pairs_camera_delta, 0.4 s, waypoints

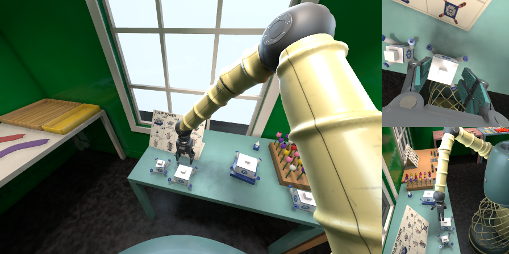R -34 185 791, 0 79 62, 96 18 -23, 70. Base. Camera 792, 0 -79 -61

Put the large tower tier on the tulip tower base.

position x=-9 y=+28 z=-18 rotation rx=-0.4 ry=+0.7 rz=+0.6 | base forward=+0 left=+0 turn_left=+0.0
